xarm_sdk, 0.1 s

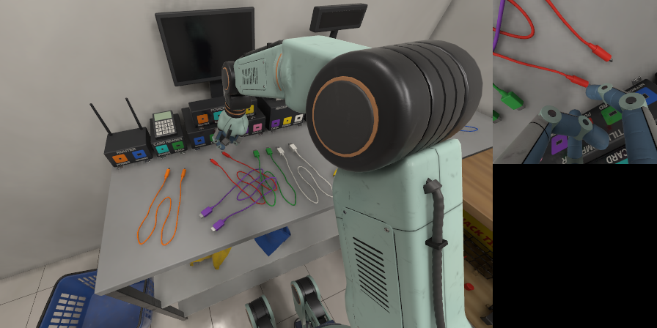R 577 59 51, 19 11 -98, 86 47 22, 36, tips 0 28 102, 21 12 147, -21 12 147. Base. Head -21 47. Camera 90 182 490, 64 -24 -73, -35 -94 0
arm.set_servo_cartesian([576.9, 59.1, 51.1, 167.4, -0.1, 118.6])
arm.set_gripper_position(213)
arm.move_thumb(0.0, 28.4, 102.4)
arm.move_index(21.2, 12.3, 146.5)
arm.move_middle(-21.2, 12.2, 146.5)
base.move(0.0, 0.0, 0.0)
head.move(-20.6, 47.0)

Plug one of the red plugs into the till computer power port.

arm.set_servo_cartesian([575.8, 60.6, 48.1, 167.4, -0.1, 118.6])
arm.move_thumb(0.0, 28.4, 101.9)
arm.move_index(21.4, 12.1, 146.5)
arm.move_middle(-21.5, 12.1, 146.5)
base.move(0.1, 0.0, 0.0)
